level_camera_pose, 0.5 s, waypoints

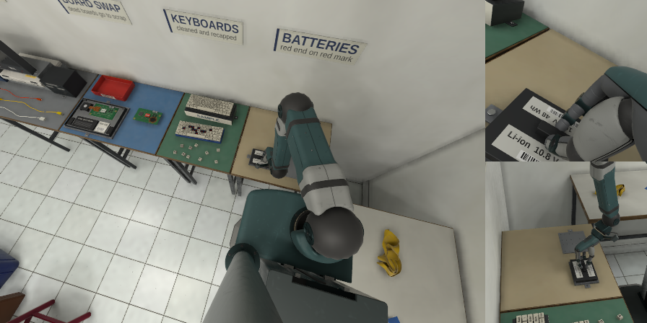R 119 999 428, -28 95 15, 23 -8 97, 2, tips 17 35 123, 16 57 125, 7 45 63. Camera 1039, 0 93 37, 100 0 0
R530750357472595515523492597002t500500500i500500500m500500500

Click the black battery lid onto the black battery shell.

R530749357472595515523492597001t500513496i503487495
